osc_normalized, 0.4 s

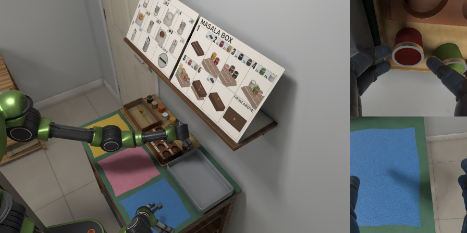R 598 -163 133, 53 21 -82, 37 -93 0, 126, tips 0 -75 146, 12 74 147, -12 74 147. L 813 288 57, 33 12 -94, -35 94 0, 46, tips 0 32 146, 12 -31 147, -12 -31 147. Base. Camera 554 -700 1343, 14 68 -72, 98 -20 0

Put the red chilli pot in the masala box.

[0.000, 0.000, 0.000, 0.000, 0.000, 0.000, -1.00, 0.000, 0.000, 0.000, 0.000, 0.000, 0.000, 0.000, 0.000, 0.000, 0.000, 0.000, -0.064, 0.003, 0.015, -0.013, 0.27, 0.000, 0.000, 0.000, 0.000, 0.000, 0.000, 0.000, 0.000, 0.000, 0.000, 0.000, 0.000]
